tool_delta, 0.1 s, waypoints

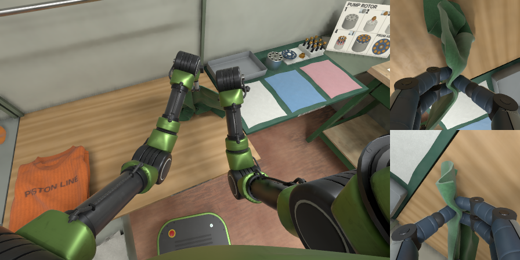R 132 586 542, -1 97 23, -36 22 -91, 0, tips 0 -7 142, 12 8 144, -12 8 145. L 5 581 600, 11 98 18, 9 -19 98, 0, tips 0 7 142, 12 -8 145, -12 -7 145. Base. Head -10 58. Camera 1598, 0 85 53, 100 0 0

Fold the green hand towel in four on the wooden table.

R502523513495499494501t500511495i500492496m500489496 L505479514501502495500t500489494i500511496m500509496 B500500500 E501500
